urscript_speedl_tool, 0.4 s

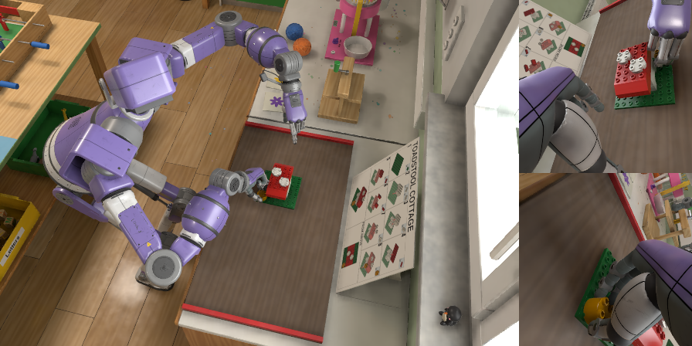R 13 1255 815, 46 88 -13, 28 0 96, 24, tips 15 24 124, 24 62 125, 6 63 124, -10 43 56. L 108 1159 1003, 0 100 0, -27 0 96, 56, tips 15 2 125, 15 -95 126, 7 -43 74, -10 -40 66. Base. Camera 1290, 0 81 58, 100 0 0

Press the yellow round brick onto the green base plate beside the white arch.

speedl(in_tool([0.005, 0.001, 0.022, 0.03, -0.02, -0.01]), a=5) # right
rq_move(232) # right
set_thumb([0.000, 0.000, 0.000]) # right
set_index([0.000, 0.000, 0.000]) # right
set_middle([0.000, 0.000, 0.000]) # right
set_ring([0.000, 0.000, 0.000]) # right
speedl(in_tool([0.000, 0.000, 0.000, 0.00, 0.00, 0.00]), a=5) # left
rq_move(106) # left
set_thumb([0.000, 0.000, 0.000]) # left
set_index([0.000, 0.000, 0.000]) # left
set_middle([0.000, 0.000, 0.000]) # left
set_ring([0.000, 0.000, 0.000]) # left
set_base([0.000, 0.000, 0.000])
